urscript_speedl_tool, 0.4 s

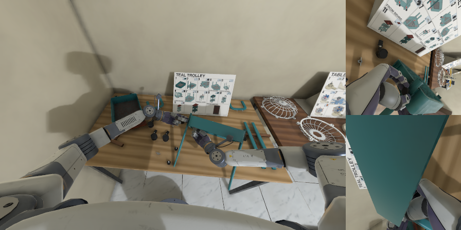R 112 541 393, -69 -30 66, 24 76 60, 0, tips 14 43 123, 17 53 126, 6 45 62, -10 43 56, -22 41 51. L 77 532 420, 93 0 -38, -25 -74 -63, 14, tips 14 -29 124, 23 -56 125, 6 -59 124, -10 -43 56, -22 -42 51. Base. Head 5 49. Camera 679, 0 76 65, 100 0 0

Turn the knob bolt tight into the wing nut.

speedl(in_tool([-0.001, -0.004, 0.000, -0.08, 0.00, 0.15]), a=5) # right
rq_move(255) # right
set_thumb([0.000, 0.000, 0.000]) # right
set_index([0.000, 0.000, 0.000]) # right
set_middle([0.000, 0.000, 0.000]) # right
set_ring([0.000, 0.000, 0.000]) # right
set_little([0.000, 0.000, 0.000]) # right
speedl(in_tool([0.002, -0.003, -0.001, 0.00, 0.00, 0.00]), a=5) # left
rq_move(255) # left
set_thumb([0.000, 0.000, 0.000]) # left
set_index([0.002, -0.003, 0.001]) # left
set_middle([0.000, -0.002, 0.000]) # left
set_ring([0.000, 0.000, 0.000]) # left
set_little([0.000, 0.000, 0.000]) # left
set_base([0.000, 0.000, 0.000])
set_head([0.00, 0.00])
